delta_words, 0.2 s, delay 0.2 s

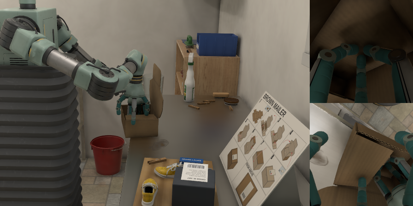R -84 515 1464, -6 100 3, -8 -4 100, 121, tips 0 -68 147, 59 34 147, -59 37 146. L -63 589 1577, 7 99 -15, 9 14 99, 11, tips 0 12 145, 11 -7 146, -12 -7 147. Base. Camera 1487, 1 30 95, 100 -2 0

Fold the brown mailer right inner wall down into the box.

R right 20 away 4 tipnear 1 ccw 4 tipleft 1 close 20t500511500i490494500m510492500 L left 4 down 9 away 1 tipleft 1 open 11t500516506i500500500m499500499 B500500500
